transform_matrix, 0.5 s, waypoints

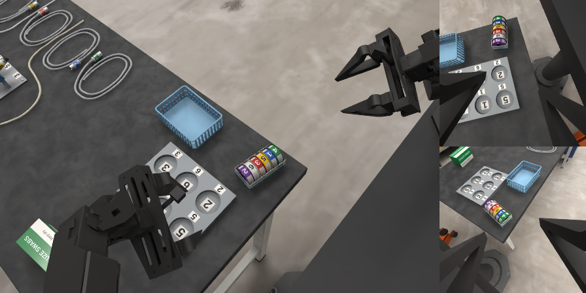R 302 -224 1004, 57 45 -69, 68 -73 9, 66. L 368 122 986, -5 -55 -83, -87 43 -23, 66. Camera 182 192 1512, 38 -32 -87, -73 -68 -7
right matrix: 0.460 0.682 0.569 0.302 0.524 -0.726 0.446 -0.224 0.717 0.093 -0.691 1.004; gripper: 0.066
left matrix: -0.486 -0.872 -0.055 0.368 -0.716 0.433 -0.548 0.122 0.502 -0.227 -0.835 0.986; gripper: 0.066

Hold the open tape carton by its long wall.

right matrix: 0.262 0.779 0.570 0.329 0.605 -0.593 0.532 -0.216 0.752 0.205 -0.626 0.952
left matrix: -0.339 -0.935 -0.105 0.400 -0.722 0.331 -0.608 0.071 0.603 -0.130 -0.787 0.955
